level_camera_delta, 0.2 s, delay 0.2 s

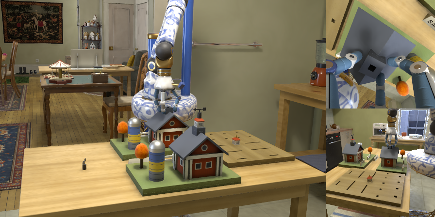R 14 327 1517, 3 100 1, -93 3 -37, 46, tips 0 -47 146, 20 11 146, -20 11 146. Base. Camera 488, 0 21 98, 100 -2 0

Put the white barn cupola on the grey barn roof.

R502474500500500500501t500500500i500500500m500500500 B500500500
